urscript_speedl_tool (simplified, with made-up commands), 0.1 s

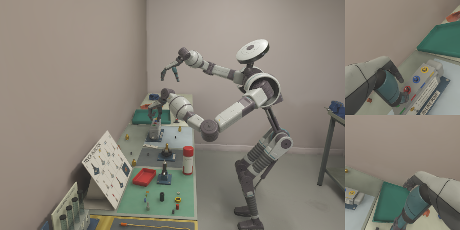R -14 426 2327, 0 100 0, -96 0 29, 119, tips 21 -14 152, 30 130 154, 6 130 155. L -130 682 2010, -2 100 1, 92 3 -40, 19, tips 22 -30 153, 23 -84 155, 9 -54 90. Base. Camera 834, 0 31 95, 100 -2 0

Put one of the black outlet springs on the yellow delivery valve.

right: speedl(in_tool([0.000, 0.000, 0.000, 0.00, 0.00, 0.00]), a=5)
right: rq_move(0)
right: set_thumb([0.000, 0.000, 0.000])
right: set_index([0.000, 0.000, 0.000])
right: set_middle([0.000, 0.000, 0.000])
left: speedl(in_tool([-0.156, 0.047, -0.062, 0.01, 0.00, -0.19]), a=5)
left: rq_move(219)
left: set_thumb([0.000, 0.000, 0.000])
left: set_index([0.000, 0.000, 0.000])
left: set_middle([-0.005, 0.000, 0.014])
set_base([0.000, 0.000, 0.00])
